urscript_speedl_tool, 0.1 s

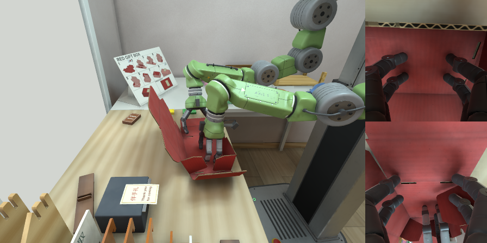R 61 448 681, 5 91 -41, 99 0 12, 79, tips 18 -48 147, 18 48 147, -18 47 147, -18 -48 146. L 92 459 538, -10 100 -1, 12 0 -99, 58, tips 18 38 147, 18 -37 146, -18 -38 147, -18 38 146. Base. Camera 1258, 0 51 86, 100 1 0

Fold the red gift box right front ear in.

speedl(in_tool([-0.095, 0.058, 0.045, 0.00, 0.00, 0.00]), a=5) # right
rq_move(95) # right
set_thumb([0.000, 0.000, 0.000]) # right
set_index([0.000, 0.000, 0.000]) # right
set_middle([0.000, 0.000, 0.000]) # right
set_ring([0.000, 0.000, 0.000]) # right
speedl(in_tool([0.000, 0.000, 0.000, 0.00, 0.00, 0.00]), a=5) # left
rq_move(121) # left
set_thumb([0.000, 0.000, 0.000]) # left
set_index([0.000, 0.000, 0.000]) # left
set_middle([0.000, 0.000, 0.000]) # left
set_ring([0.000, 0.000, 0.000]) # left
set_base([0.000, 0.000, 0.00])
